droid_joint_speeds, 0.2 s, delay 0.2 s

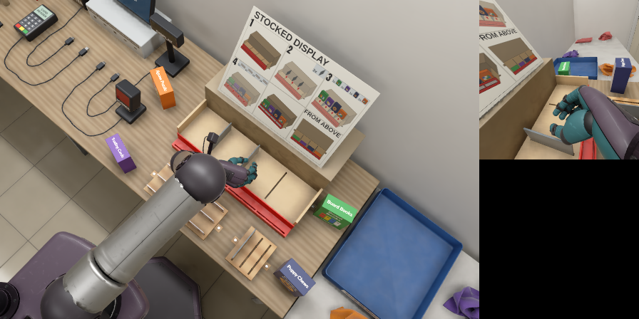R joints 9 72 25 98 56 -71 30, 626 -38 160, 72 -5 -69, 0 -100 7, 14, tips 15 32 125, 21 61 126, 4 61 125, -13 62 121, -27 64 109. Torso joints 924. Base. Camera 229 -215 1322, 31 17 -94, 61 -79 7

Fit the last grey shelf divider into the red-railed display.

[0.30, -0.03, -0.25, 0.57, -0.49, -0.07, 0.50, 0.85, 0.000, 0.000, 0.000, 0.000, 0.000, 0.000, 0.000, 0.000, 0.000, 0.000, 0.000, 0.000, 0.000, 0.000, 0.000, 0.000, 0.000, 0.000, 0.00]
